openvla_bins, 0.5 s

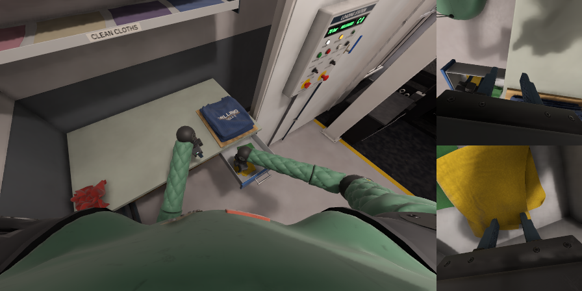R 142 159 1025, -6 54 84, 29 81 -50, 42. L -112 41 865, 19 43 88, -45 -76 47, 45. Base. Head 0 58. Camera 1665, 0 -52 -85

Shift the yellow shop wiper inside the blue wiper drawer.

128 129 130 128 128 128 91 128 128 128 128 128 128 105 128 128 128 128 128
